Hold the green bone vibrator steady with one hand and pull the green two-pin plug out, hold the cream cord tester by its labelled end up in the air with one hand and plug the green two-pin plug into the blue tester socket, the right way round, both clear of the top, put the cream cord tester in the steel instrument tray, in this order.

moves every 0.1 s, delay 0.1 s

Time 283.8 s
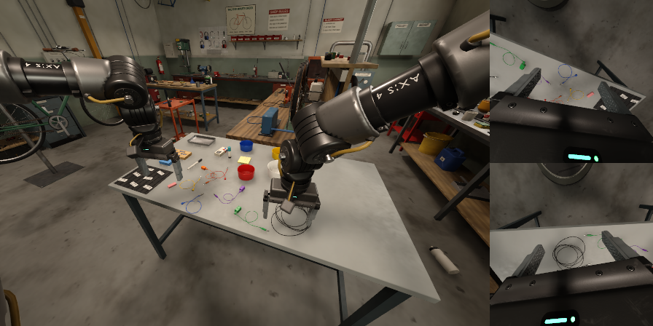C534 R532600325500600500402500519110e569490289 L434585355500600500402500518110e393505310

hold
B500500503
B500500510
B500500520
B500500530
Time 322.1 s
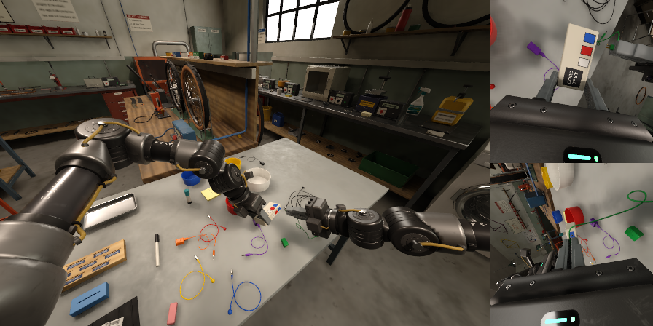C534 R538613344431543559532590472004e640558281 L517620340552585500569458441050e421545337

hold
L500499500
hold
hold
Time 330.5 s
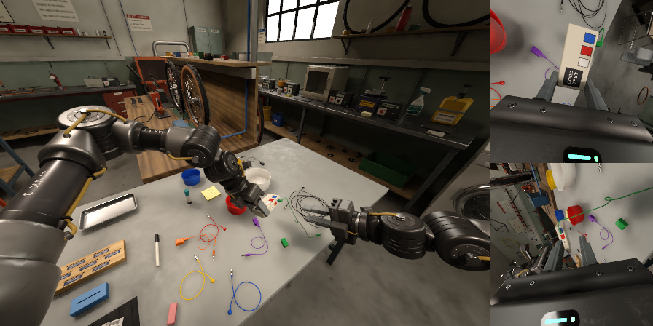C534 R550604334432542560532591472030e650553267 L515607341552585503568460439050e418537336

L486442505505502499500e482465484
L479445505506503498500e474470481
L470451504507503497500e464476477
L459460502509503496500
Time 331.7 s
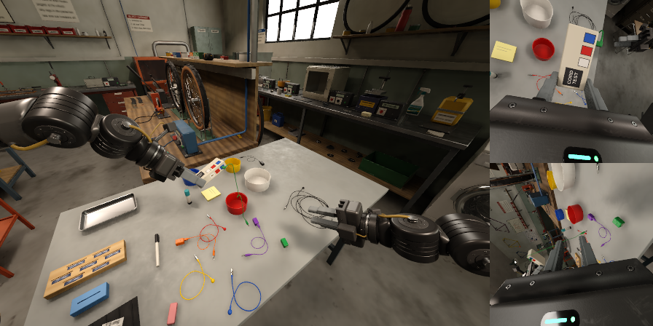C534 R552603332431542559532591472030e652552262 L469577342564574522558474423050e367532303

L441506503509502495500
L441506507509501496500
L442507509509501496500
L443507512509501496500
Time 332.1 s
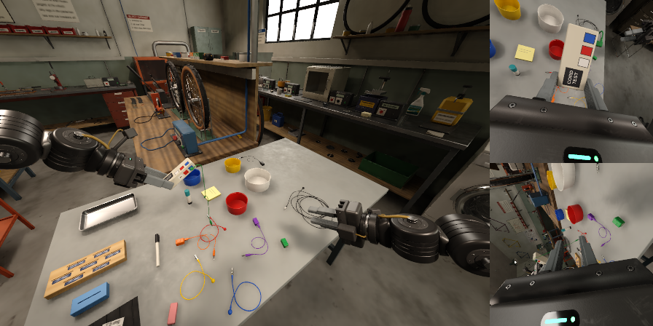C534 R552603332432542559532591472030e652552262 L443580343569565530554481418050e352547282

L444507514510501495500
L444508516510501495500
L444509517509501496500
L444510517507500498500
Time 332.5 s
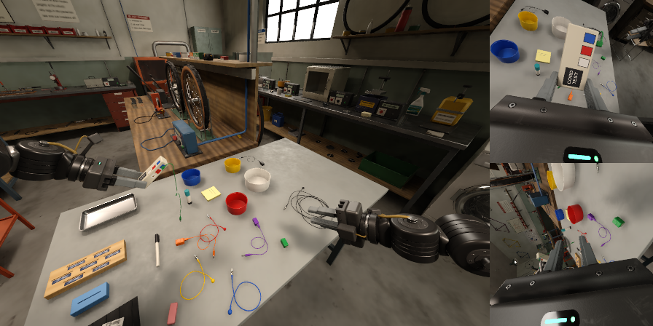C534 R552603332432542559532591472030e652552262 L421583349574556537551488415050e347556267

L445513516505500499500e498507492
L446518515504499501500e499506497
L447522515503499502500
L448528513502499504500
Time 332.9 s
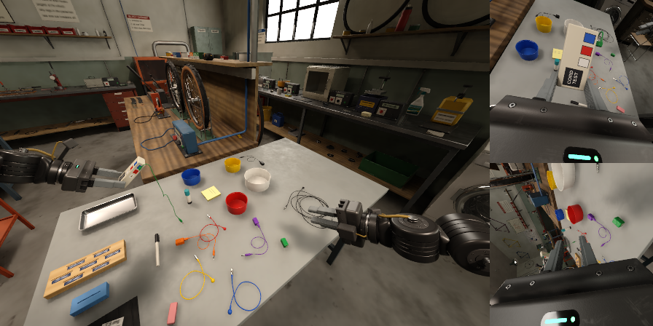C534 R552603332432542559532591472030e652552262 L400588355574553541551494414050e346559262

L450533511500498506500
L450537509496497511500
L450538507492497515500
L450539506490497517500
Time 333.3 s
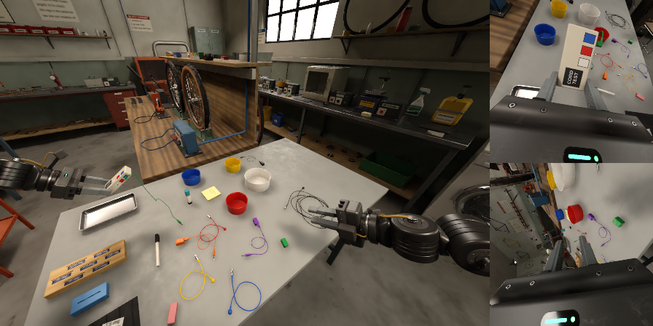C534 R552603332432542559532591472030e652552262 L380601359568561541554497416050e346558265

L450539506489497518500
L450540507489497518500
L452539508489497518500
L453538509489497518500e521491546
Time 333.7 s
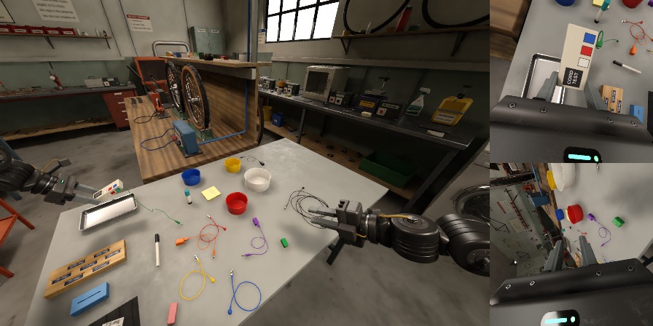C534 R552603332432542559532591472030e652552262 L360616361551579534557498418050e350554278

L456536509489498518500e526493550
L462529509491498516500e528500547
L472523507493499512500e526505540
L485513504496499507500e516504522
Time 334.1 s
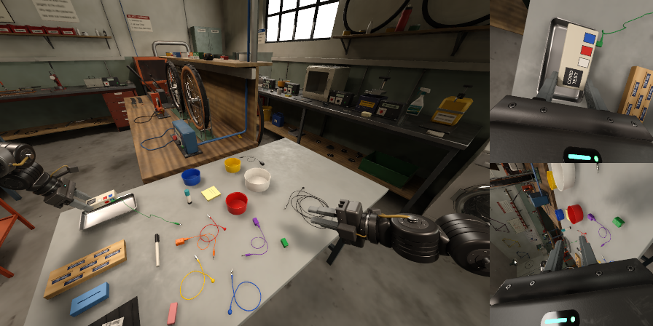C534 R552603332432542559532591472030e652552262 L344629364532592524560500420050e359553296

hold
hold
L500499499
hold
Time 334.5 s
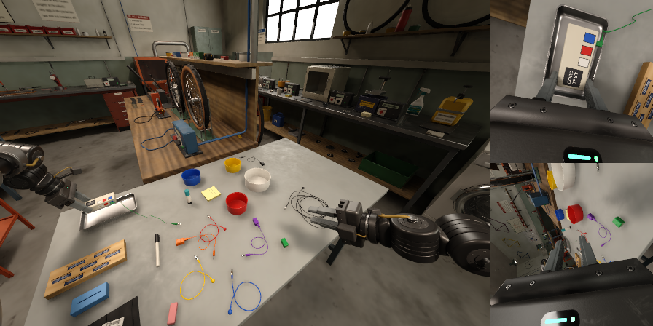C534 R552603332432542559532591472030e652552262 L342632364528594522560500420050e363554302

hold
hold
hold
hold
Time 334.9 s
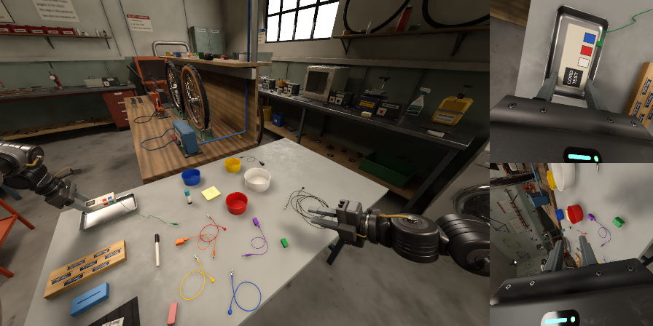C534 R552603332432542559532591472030e652552262 L342632364528594521560500420050e363554302

hold
hold
L501499500
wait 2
L503514503
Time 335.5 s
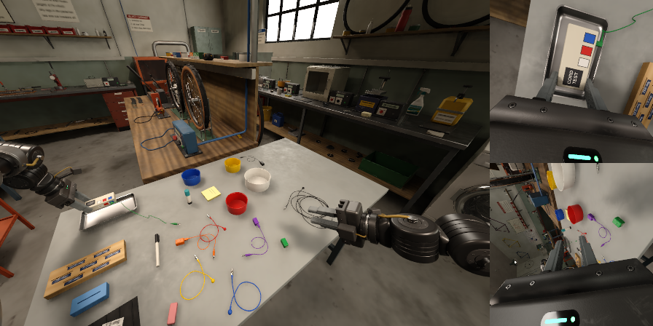C534 R552603332432542559532591472030e652552262 L342632364528594521560500420050e363554302

L505528506
L505533506
L503527505
L502520502
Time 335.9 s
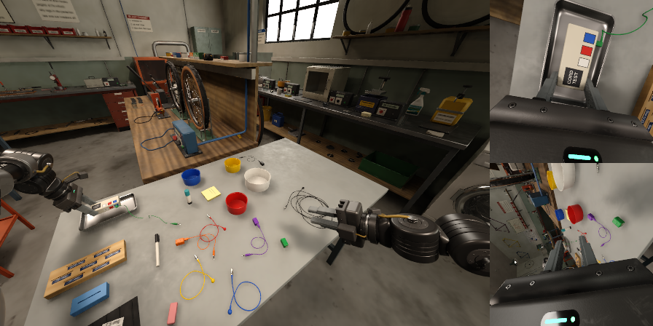C534 R552603332432542559532591472030e652552262 L343640366528594521560500420050e364558304

L501514500
L500507499
hold
L500500500
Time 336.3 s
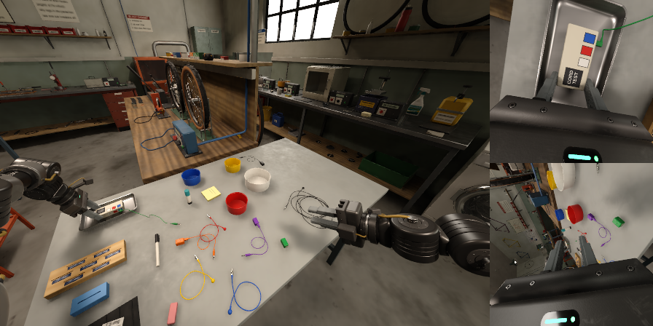C534 R552603332432542559532591472030e652552262 L344646366528594521560500420050e365562304

hold
hold
L500500500500500500511
hold
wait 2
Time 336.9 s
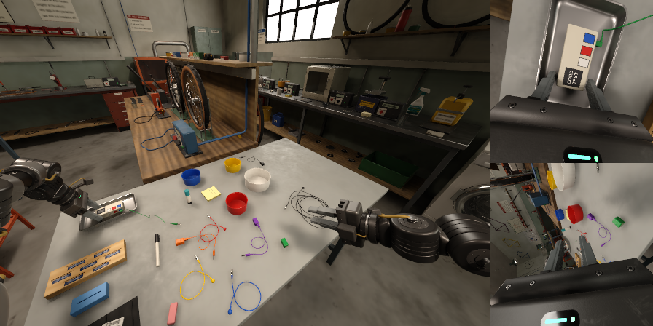C534 R552603332432542559532591472030e652552262 L344646366528594521560500420061e365562305

L500495500
L500487500
L499476499
L497467497
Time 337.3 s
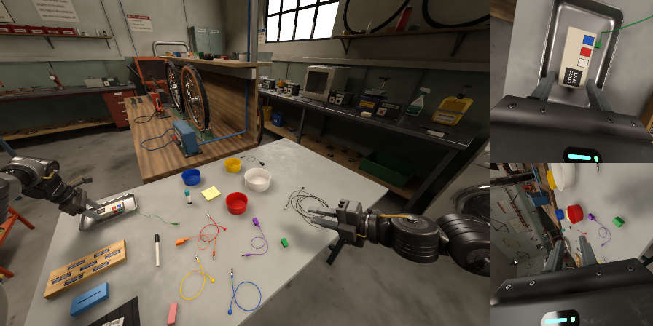C534 R552603332432542559532591472030e652552262 L343643366528594522560500420061e365561304

L495460495
L492457494
L493465494e502479498
L496480497
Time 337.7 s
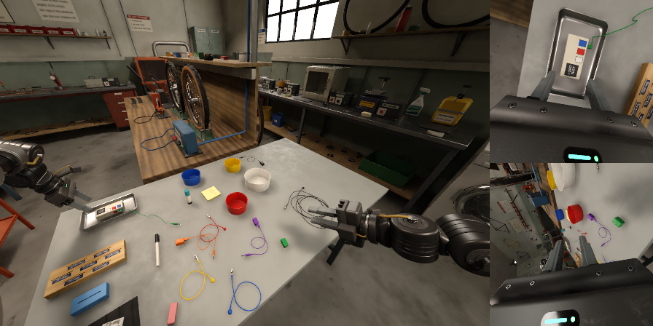C534 R552603332432542559532591472030e652552262 L341628365528593522560501420061e364553303

hold
L500500500
hold
hold
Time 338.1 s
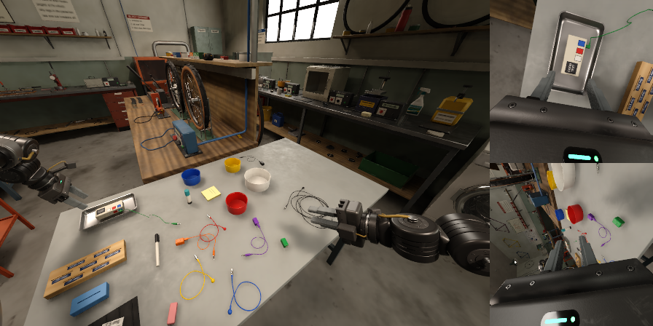C534 R552603332432542559532591472030e652552262 L340625364528594521560500420061e364550303

hold
hold
hold
hold
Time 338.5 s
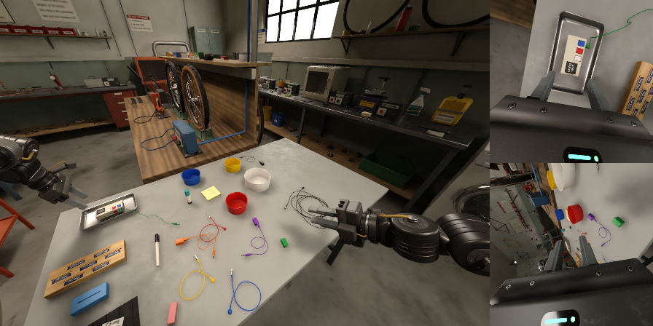C534 R552603332432542559532591472030e652552262 L340625364528594521560500420061e364550303

hold
hold
hold
hold
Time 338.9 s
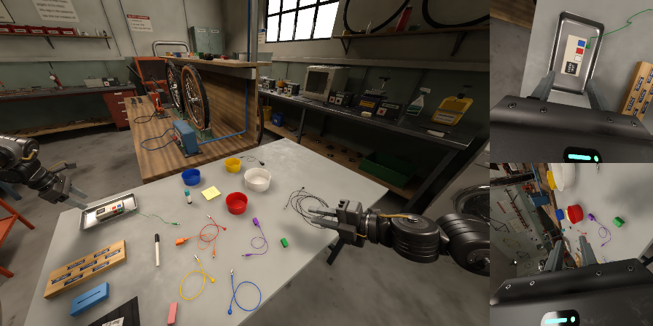C534 R552603332432542559532591472030e652552262 L340625364528594521560500420061e364550303

done
